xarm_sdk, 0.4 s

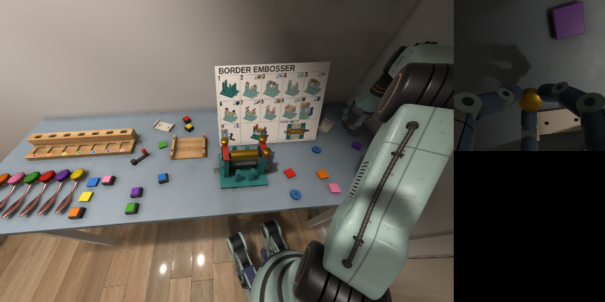R 358 -495 51, 0 -1 -100, 25 97 -1, 19, tips 0 -17 146, 16 10 146, -15 8 147. Base. Camera 77 185 507, 57 -20 -80, -34 -94 0
arm.set_servo_cartesian([358.1, -495.3, 51.1, -179.7, 0.2, 165.4])
arm.set_gripper_position(114)
arm.move_thumb(0.0, -16.6, 146.1)
arm.move_index(16.2, 9.5, 146.5)
arm.move_middle(-15.1, 8.3, 146.5)
base.move(0.0, 0.0, 0.0)

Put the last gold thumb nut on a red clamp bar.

arm.set_servo_cartesian([357.0, -493.6, 133.9, -179.7, 0.1, 165.4])
arm.set_gripper_position(24)
arm.move_thumb(0.0, -4.4, 139.9)
arm.move_index(-1.1, 0.0, 136.9)
arm.move_middle(2.9, 0.2, 136.5)
base.move(-0.1, 0.2, 0.0)
